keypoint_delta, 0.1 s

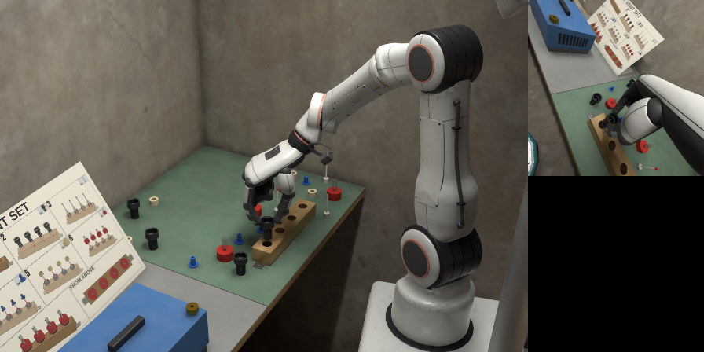R 3 842 1279, 0 100 0, -100 0 -10, 14, tips 21 42 176, 22 91 178, 9 64 89, -15 60 79, -31 60 72. Base. Camera 959, 0 49 87, 100 1 0

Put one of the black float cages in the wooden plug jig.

R500504500485501499514501501t501508498i501492498m500499501r500500500l501500500 B500500500
